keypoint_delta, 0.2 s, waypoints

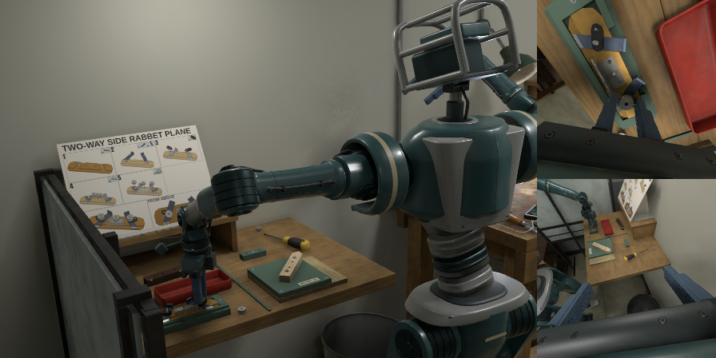R 449 259 1781, -79 58 -22, -36 -14 92, 110. L -202 663 1293, 0 100 0, 17 0 99, 27. Base. Camera 714, -1 27 96, 100 5 0

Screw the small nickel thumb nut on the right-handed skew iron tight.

R500500500 L500500500478500499522500502 B500500500
